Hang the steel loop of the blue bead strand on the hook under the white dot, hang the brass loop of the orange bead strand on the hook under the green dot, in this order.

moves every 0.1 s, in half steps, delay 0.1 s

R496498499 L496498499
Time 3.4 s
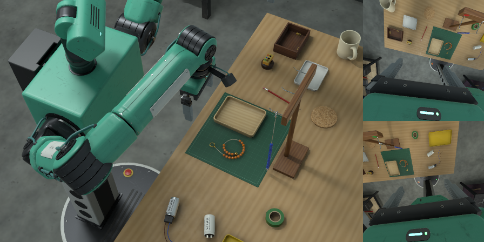C556 R493783453500600500456500410110e430743385 L557794565500600501455500411110e484760620

B499505500
B496516500
B492530499
B488542499
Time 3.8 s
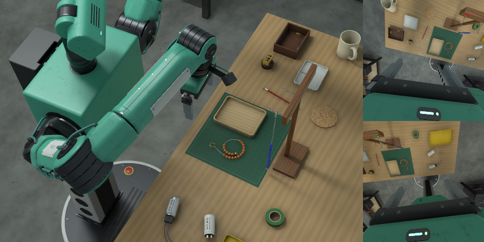C556 R494783456500600501456501410110e431743388 L557793567500600501455501411110e484760623

B486549500
B486550500
B488545500
B491534499
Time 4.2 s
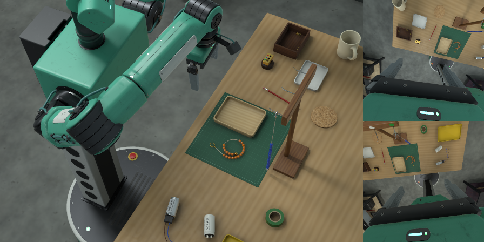C556 R498782480500600500456500410110e435743407 L562794591500600500455500411110e488760642

B495519499
hold
hold
hold
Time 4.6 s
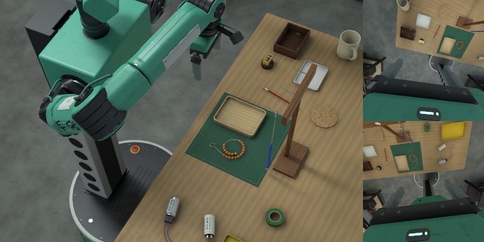C556 R500783485500600500456500410110e436743416 L563794596500600501455500411110e491759651

hold
hold
hold
hold
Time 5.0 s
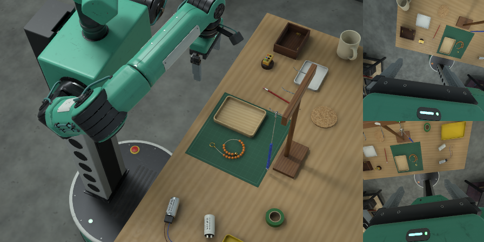C556 R500783486500600500456500410110e436743417 L563794597500600500455500411110e490760652

hold
R504514496497500494460 L494496495
R518530501492500485460
R531550504488502478460
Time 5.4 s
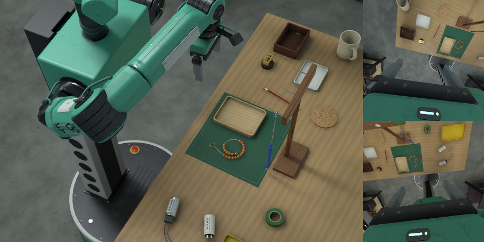C556 R501785485503600498456500410091e436743417 L563794596500600501455501411110e490760651

R541564503483502471460e506496511
R548576501481502464500e509494517
R552580499481502461500e514494523
R552582499481504461500e523494532
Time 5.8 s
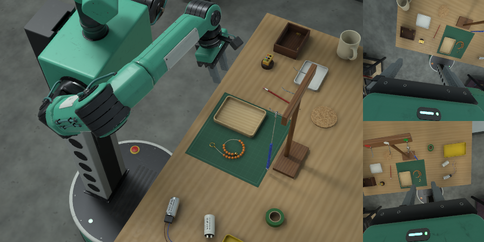C556 R511800486525596486454499411041e438742419 L563794597500600500455500411110e490760652

R554584498480504460500e529492543
R554582501480502460500e535494551
R554580501479502461500e542498561
R554580501479502461500e552504570
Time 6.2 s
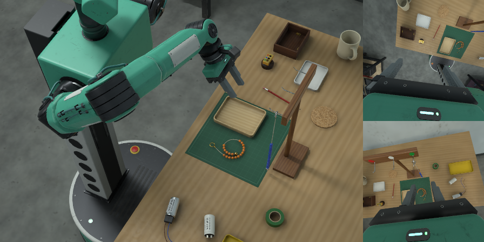C556 R523818486550582472452499412041e443740428 L563794597500600501455500411110e490760652

R551580501481502461500e560512577
R545570501483502465500
R538558500486502471500
R525540499489502479500
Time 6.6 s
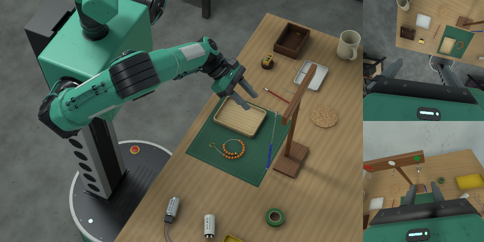C556 R534834487568562461450499413041e455742443 L563794597500600501455500411110e490760651

R514524499494500486500
R504510498
hold
hold
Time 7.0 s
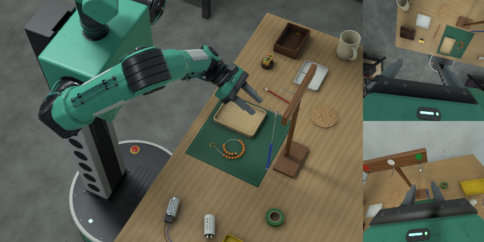C556 R538839487573555458450500413041e461746449 L563794596500600501455500411110e490760651

hold
hold
hold
hold
R496498499
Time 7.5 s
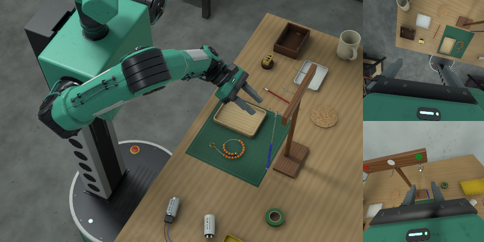C556 R537839487573555458450500413041e461746449 L563794597500600501455500411110e490760652

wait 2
R510496493
R525496485499502499500
R536496479
R541498476
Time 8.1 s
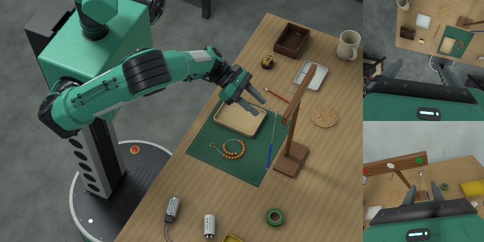C556 R541839485572554457449500414041e462747449 L563794597500600501455500411110e490760652

R539496476
R533496476e508510494
R526496481
R519498485
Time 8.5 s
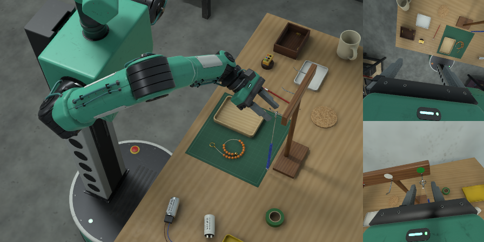C556 R550838480572554457449500414041e463749447 L563794596500600501455500411110e490760652

R511498491
R501498496
hold
R496498499500500500469
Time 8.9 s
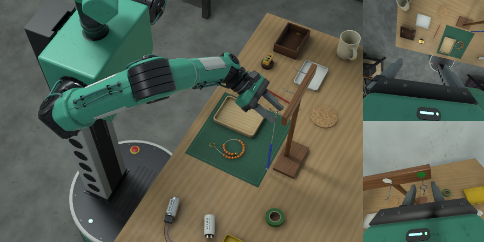C556 R553838478572554457449500414041e464750446 L563794597500600501455500411110e490760652

hold
hold
hold
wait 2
R487494505
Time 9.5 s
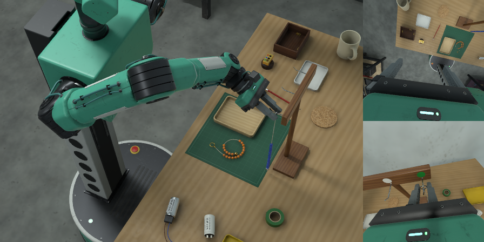C556 R552838478572554457449500414019e464750446 L563794597500600501455500411110e490760652

R478488509503500500500
R474482514
R475482512
R475484512
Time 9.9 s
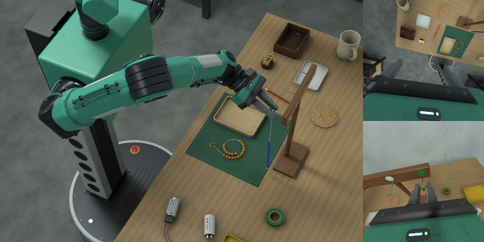C556 R549836480572555458449501414019e462748446 L563794597500600501455500411110e490760652

R476486511
R478490515
R482494519
R495498526
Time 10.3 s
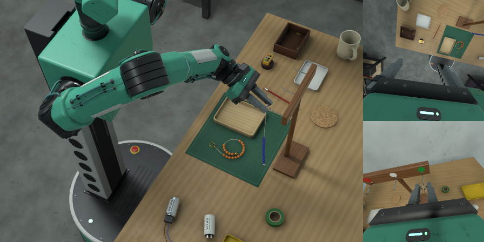C556 R545834483572555458449501414019e460746447 L563794597500600501455500411110e490760652

R510498531
R517498535
R520498535e517510535
R518498533
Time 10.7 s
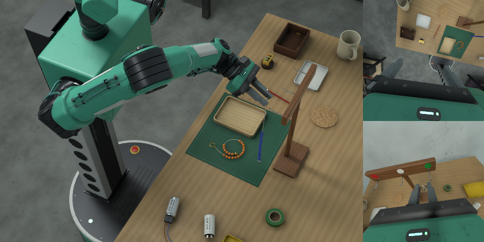C556 R546834490572555458449501414019e463747451 L563794597500600501455500411110e490760652

R516496533
R516496533
R518498533e525526515
R518498533499498499500e531536504
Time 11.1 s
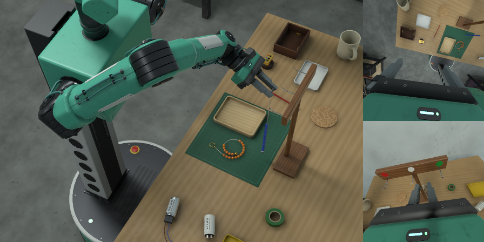C556 R551834497572555458449501414019e466749458 L563794597500600501455500411110e490760651

R515498528e527532506
R508498515
hold
hold
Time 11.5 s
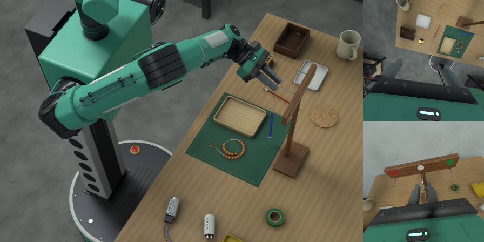C556 R555834503573555458450500414019e470754459 L563794596500600501455500411110e490760651

hold
hold
hold
R497498500
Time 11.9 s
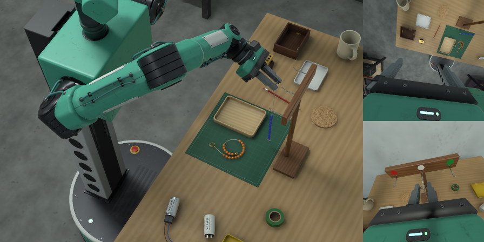C556 R554834503573554458450500413019e470754459 L563794596500600501455500411110e490760651

hold
hold
hold
hold
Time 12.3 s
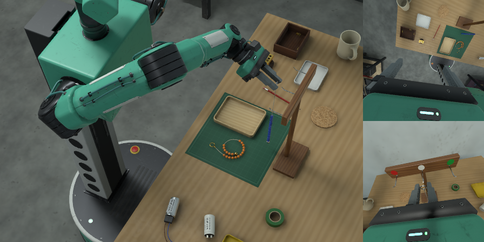C556 R554834503573554458450500413019e470754459 L563794597500600501455500411110e490760651

R504498493
R511500488
R515502487
R514502488
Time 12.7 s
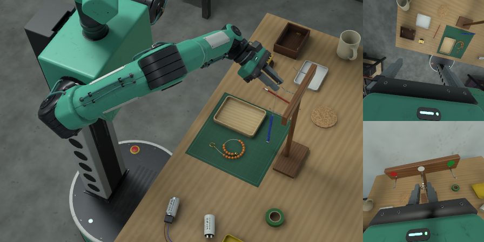C556 R556834502573554458450500414019e471755459 L563794597500600501455500411110e490760651

R515506489
R515512489
R515512489
R514508488e515524487
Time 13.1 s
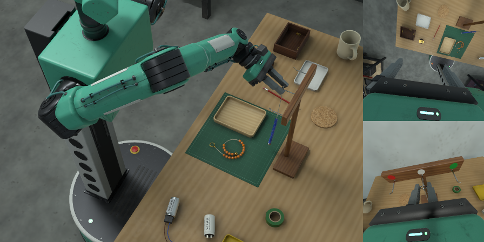C556 R560836500573554458450500414019e472757458 L563794597500600501455500411110e490760651

R514504488e517530478
R512504490e516528480
R507502493
R501502496500500500521
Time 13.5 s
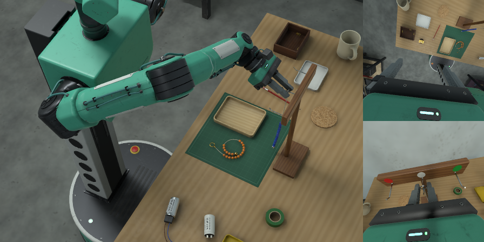C556 R564838498573555458450500413019e475762454 L563794596500600501455500411110e490759652

hold
hold
hold
hold
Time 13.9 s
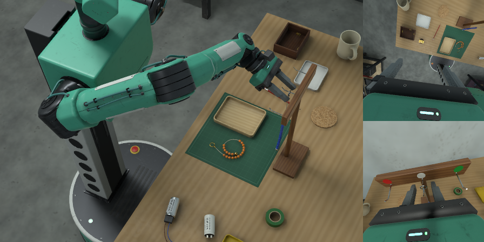C556 R564838498573555458450500413040e475762454 L563794597500600501455500411110e490760652

hold
hold
hold
hold
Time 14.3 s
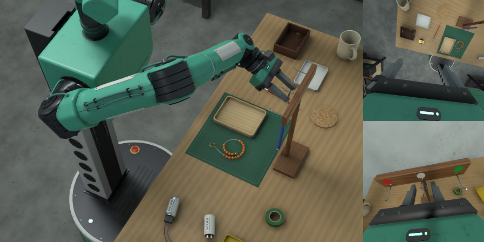C556 R564838497573555458450500413040e475762454 L563794596500600501455500411110e490759652

hold
R479496511501502501500
R461494521503506506500
R440490532506510508500
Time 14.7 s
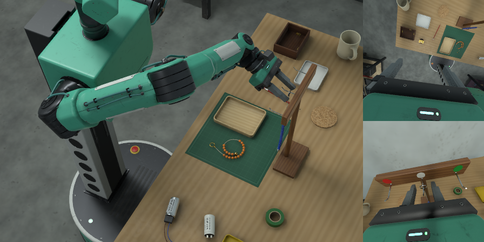C556 R563838498572555458449500414040e475762454 L563794596500600501455500411110e490760652

R429492538507514510500
R432504535510524509500
R442518525514536508500
R451534515519550506500
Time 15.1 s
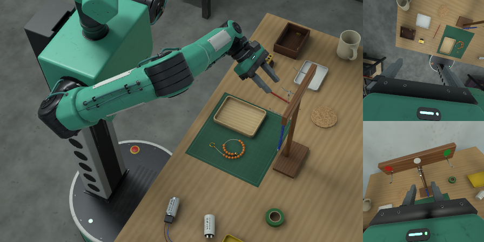C556 R550838506563562454440502420040e474760458 L563794597500600501455500411110e490760652

R458544507523562505500
R462550503523568505500
R462554503523570505500
R460556502524570503500
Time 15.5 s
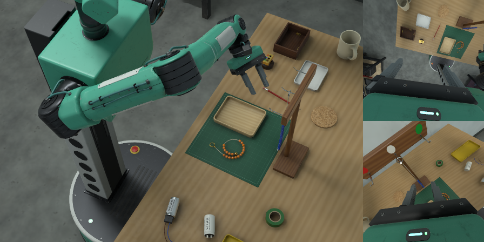C556 R541847508538573443412509453040e479767464 L563794597500600501455500411110e490759651

R460554502524568503500
R460554499524568503500
R462554500524568503500
R462556500526568505500e516548474
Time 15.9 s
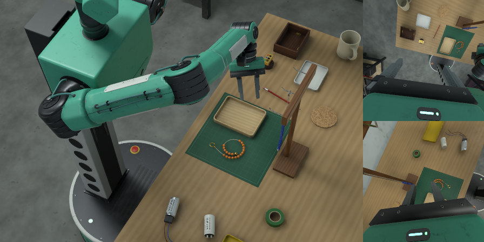C556 R533859509506584445401510505040e485778463 L563794597500600501455500411110e490759651

R463556502524568503500e511546464
R460554502520568499500e508544459
R460554502517570494500e504536455
R460556502511570488500
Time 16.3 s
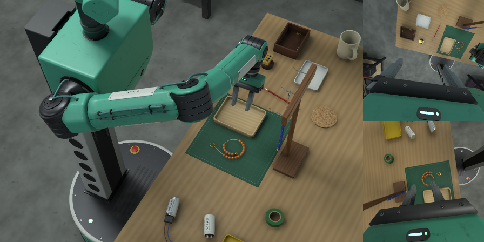C556 R526871509481591464416503554040e487788455 L563794597500600501455500411110e490760651

R460556502506570484500
R459556503505570483500
R460556502503570481500
R460556502502572483500
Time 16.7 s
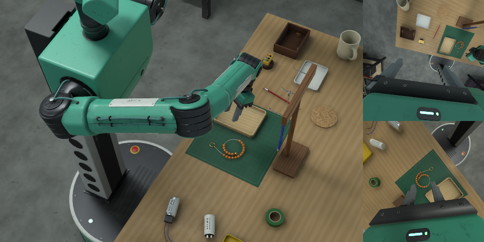C556 R518884510477596482454506589040e486791446 L563794597500600501455500411110e490760652

R460556502502572483500
R460556502503570481500e495496485
R460556502503572481500e495490493
R465554503503572481500
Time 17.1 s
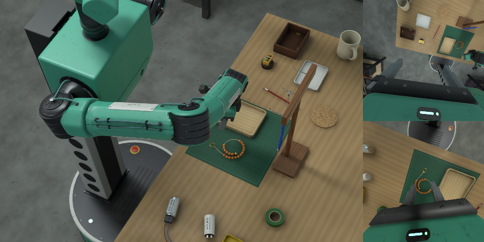C556 R510896510483598495506506600040e485792441 L563794596500600501455500411110e490760652

R469554501502568483500e501506501
R475556501501558487500e507536490
R479560499500546492500e511562488
R487564499498540493500e511568491
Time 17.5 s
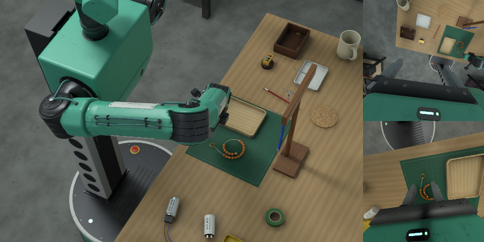C556 R504909511495600502553501585040e485793440 L563794597500600500455500411110e490760652

R493566499495536493500e510578493
R494556500496528496500e505578488
R497538500497520497500e501566487
R499518499e498538487
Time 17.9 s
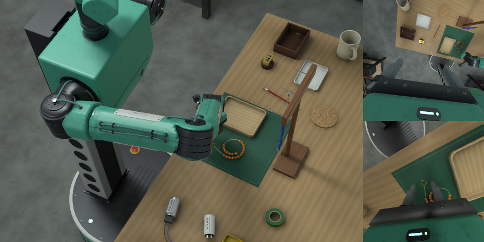C556 R502922511499600501573500568040e487809438 L563794597500600501455500411110e490760651

R497504497499504499500
R496500499
hold
hold
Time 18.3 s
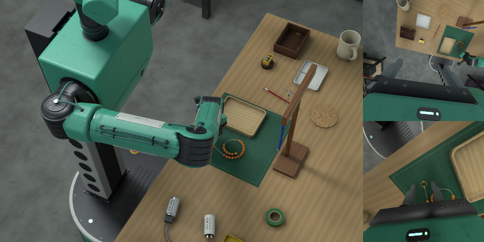C556 R502925511500600500576500565040e487813437 L563794596500600501455500411110e490760651

R500502497501500499500
R501504493501502499500
R500506492
R500508494
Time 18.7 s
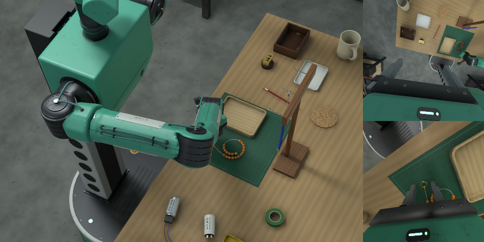C556 R503925510500600500577500564040e487814436 L563794597500600501455500411110e490760651

R499510499
R499510499
R499510499
R499510499
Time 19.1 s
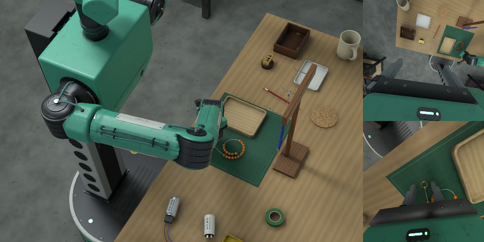C556 R503928509500600501577499564040e487815436 L563794597500600501455500411110e490760651

R496510499
R496510499
R497510500
R497498500
